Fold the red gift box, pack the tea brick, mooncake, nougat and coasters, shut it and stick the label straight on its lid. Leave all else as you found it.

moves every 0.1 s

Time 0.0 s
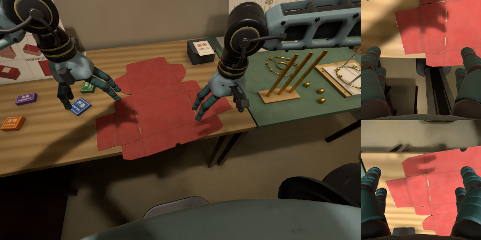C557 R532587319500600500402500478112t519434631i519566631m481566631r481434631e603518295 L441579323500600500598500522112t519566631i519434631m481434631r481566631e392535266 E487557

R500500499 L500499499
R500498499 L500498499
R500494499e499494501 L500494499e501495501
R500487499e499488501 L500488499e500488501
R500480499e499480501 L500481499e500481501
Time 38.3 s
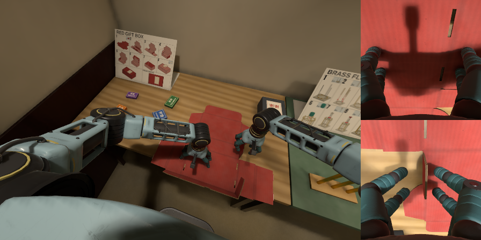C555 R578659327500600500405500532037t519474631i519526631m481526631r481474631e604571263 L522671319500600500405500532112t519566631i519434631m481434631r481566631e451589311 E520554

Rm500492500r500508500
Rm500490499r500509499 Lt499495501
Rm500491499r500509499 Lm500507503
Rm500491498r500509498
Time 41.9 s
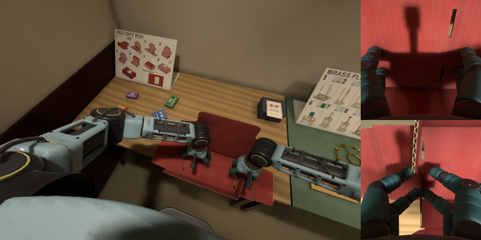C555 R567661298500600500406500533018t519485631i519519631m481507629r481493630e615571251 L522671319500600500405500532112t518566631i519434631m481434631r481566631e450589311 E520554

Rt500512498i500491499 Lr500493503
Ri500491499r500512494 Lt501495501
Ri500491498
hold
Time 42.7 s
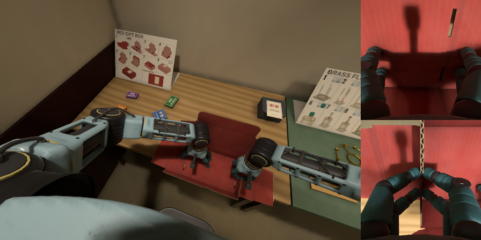C555 R567661298500600500406500533000t519494631i519509630m481507630r481493630e615571251 L522671319500600500405500533112t519566631i519434631m481435631r481566631e450589311 E520554

Rt500510496m500488494 Lm500508503r500493502
Rt500511494
Lt499495502m500507503
R499503500
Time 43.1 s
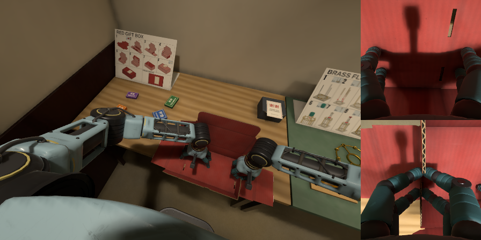C555 R567661298500600500406500533000t519496630i519510631m481507629r481493630e615571251 L522671319500600500405500532112t519566631i519434631m481434631r481566631e451589311 E520554

R499509502
R498515505
R496519508
R495522510t500499500m500495499
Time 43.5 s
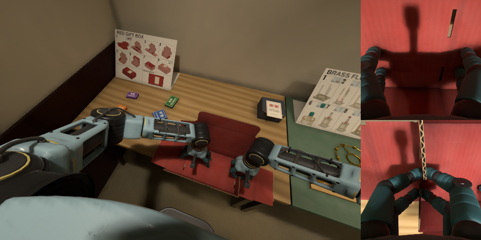C554 R566664301500600500406500533000t518497629i519511631m481506628r481492629e614572252 L522672320500600500405500532112t518566631i519434631m481434631r481566631e451589312 E520554

R494520509t501498500m500493498
R493518507t501498501m500492498
R493515505t502500500m500490497r500511496
R494513504t502504499i500493497m500489495r500509496
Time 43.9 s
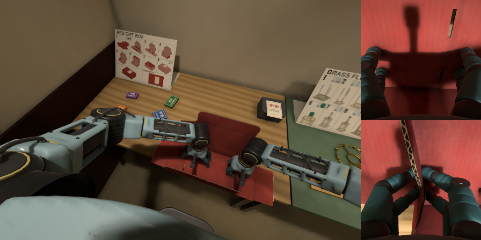C554 R564668303500600500406500533000t519492630i519508630m481506630r481492629e610575255 L522671320500600500405500532112t518566631i519434631m481434631r481566631e451589311 E520554

R495513502t501508497m500488494
R497514501 Lt501496502
R498513500 Lt501496502r500494503
R499512500501499500500t499503499m500499500 Lt501496501m500507502
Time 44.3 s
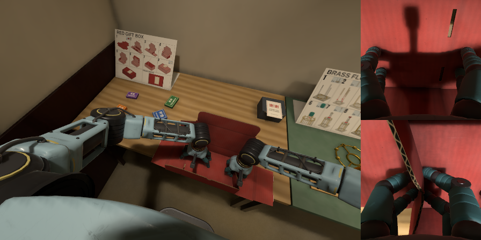C554 R564670303500600500406500533000t519494630i519509630m481504628r481489630e609577256 L522671320500600500405500532112t519566632i519434631m481434631r481566631e451589312 E520554

R499511499507499497500t498504498m500498500
R498510498513499495500t498506497e503502495
R499509498512500496500t498508496m500495498r500510496 Lt500496501
Rt498510497i500495499m500492497r500509497 Lr500494502
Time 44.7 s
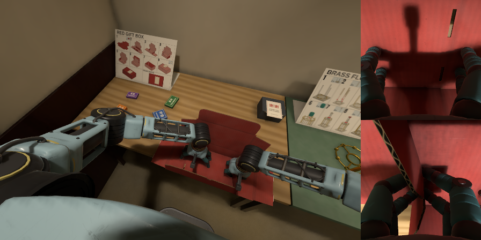C554 R564670303504599512406500533000t518494629i519508629m481506629r481490630e610576255 L522671320500600500405500532112t519566631i519434631m481435631r481566632e451589312 E520554

Rt499512497m500489495r500508497 Lm500506503
Li500504502
hold
hold
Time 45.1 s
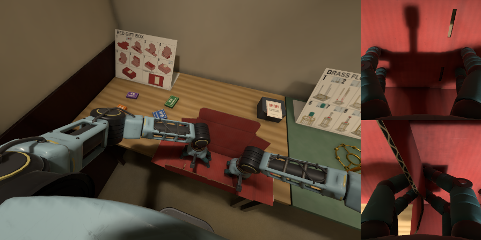C554 R564670303504599512406500533000t517496630i519510630m481505629r481490630e611576254 L522671320500600500405500532112t519566631i519434631m481434632r481566631e451589312 E520554

R498511501 L495494502500500500500m500506502
L489481505500501499500
Rt501500499m500498498 L473477512502501497500r500495501
Rt502500498m500496497r500508497 L456480518505501494500t500502500i500499500m500498499r500502499
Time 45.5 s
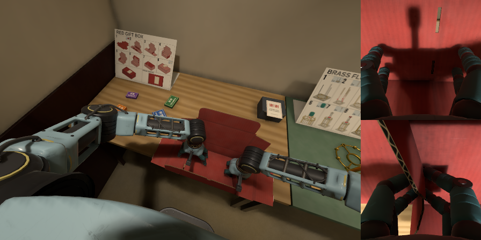C555 R563670302504599512405500533000t518495630i519509630m481506629r481490630e610576254 L516666322502600502406502533109t519562632i519437633m481439633r481560633e445587313 E520554

Rt503500498r500507498 L443488523507500492500t500503499i500497499m500495498r500505498
Rt503502498i500497499m500492495r500506498 L437494525507499490500t500503499e430478491
Rt503505499m500490495 L435496526507499490500i500498499e432475486
Rt502508499i500498500m500488494 L435498526508499490500t500501500
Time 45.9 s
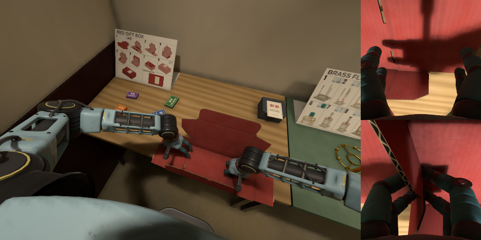C555 R564670302504599512405500533000t520493629i519508629m481506628r481490630e611576253 L496664330514599510406510533112t519565631i519434632m481435631r481565631e423581310 E520554

L435498526508499490500
L439498528508499490500
L456498536508499491500
L476500544507499493500
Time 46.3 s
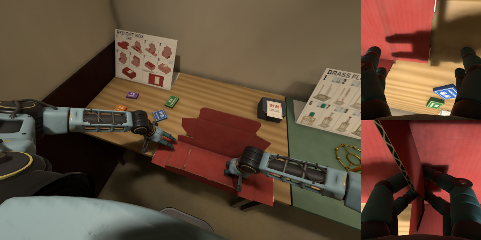C555 R564670303505599512405500532000t520495629i519509629m481505628r481490630e611576254 L479663339524595518407517533112t519566631i519434631m481434631r481566631e406573303 E520554

L497501550507498495500
L511501553506498496500
L519501552506498496500
L523501547505499496500
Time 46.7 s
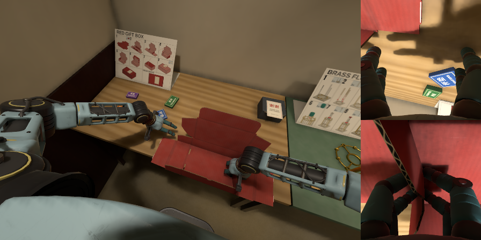C555 R564670302505599512405501532000t520495629i519509629m481505628r481490630e611576254 L481664358529592526408520533112t519566631i519434631m481434631r481566631e410574306 E520554

L526502532
L529502515e524508512
L528504495e518506508
L523505481499500502500
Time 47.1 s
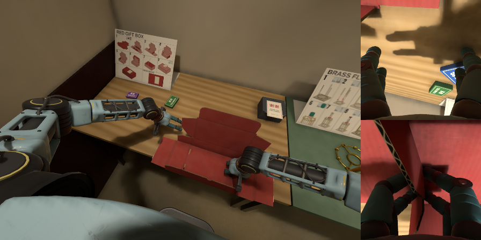C555 R564670302505599512405501532000t520495629i519509629m481505628r481489630e611576253 L489664363531591528408521533112t519566631i519434631m481434631r481566631e418577310 E520554

L511505469495501503500
L501505462492502505500
L494504458491502506500
L494503457490502507500
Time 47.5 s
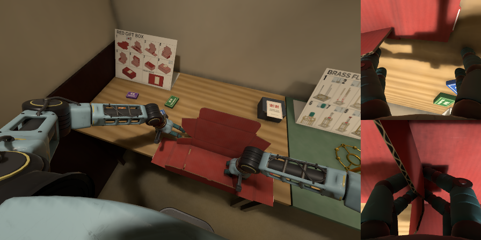C555 R564670302505599512405501532000t520495629i519509629m481505628r481489630e611576253 L491666352527594521408519533112t519566631i519434631m481434631r481566631e417578309 E520554

L500503458490502508500
L507503461490502509500
L515502465491502508500
L521501469492502508500i500499499
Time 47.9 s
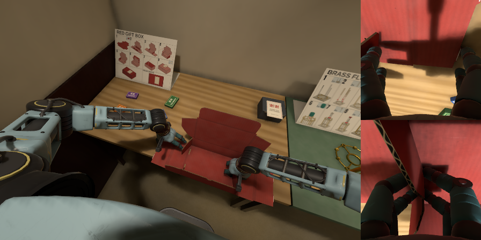C555 R564670302505599512405501532000t520495629i519509629m481505628r481489630e611576254 L493667337517598509407513533112t519566631i519435632m481434631r481566631e418579309 E520554

L526501475
L529500480497501504500i500498499
L529500487498501503500
L529499492499500502500m500497499
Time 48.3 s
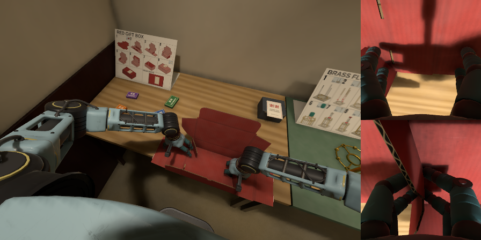C555 R564670302505599512405501532000t520495629i519509629m481505628r481489630e611576254 L501667331513599505406510534112t519566631i519434631m481437632r481566631e426582311 E520554

L528499498m500496498
L524499502500500501500m500495498
L517500503m500495498
hold
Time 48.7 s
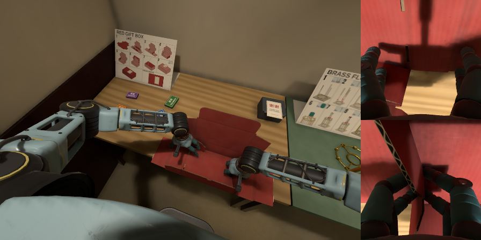C555 R564670302505599512405500532000t520495629i519509629m481505628r481489630e611576254 L509667331511599505406509534112t519566631i519433631m481434631r481566631e434584313 E520554

L503500501m500496499
Lm500497499
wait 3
Lm500500499
L501501501
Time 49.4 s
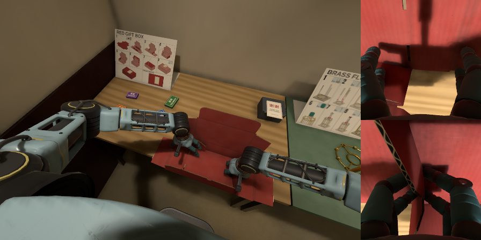C555 R564670302505599512405500532000t520495629i519509629m481505628r481489630e611576254 L509667331511599505406509534112t519566631i519433631m481432631r481566631e434584313 E520554

hold
Lm500500501
Lm500500501
hold
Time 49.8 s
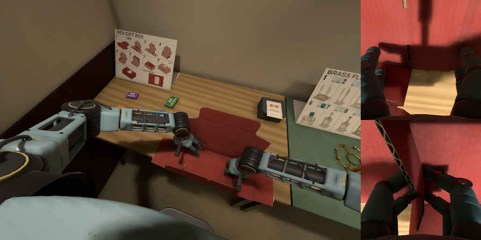C555 R564670302505599512405500532000t520495629i519509629m481505628r481489630e611576254 L510667331511599505406509534112t519566631i519433631m481433630r481566631e435584313 E520554

Lm500501500
Lm500501500
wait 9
L488500499499500500500m500501501
L475499499498500501500
L463498502497500501500e472488498
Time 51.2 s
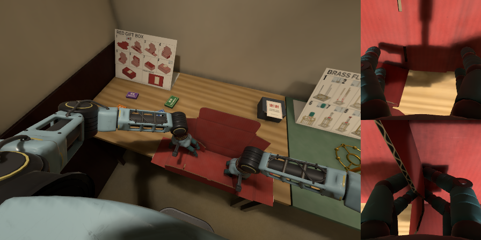C555 R563670302505599512405500532000t520495629i519509629m481505628r481489630e610576254 L506667331511599504406509534112t519566631i519433631m481434631r481566631e432583312 E520554

L456497506m500501500
L451496506499500500500m500501500
L446496501501500500500
L441495490503500499500m500499500
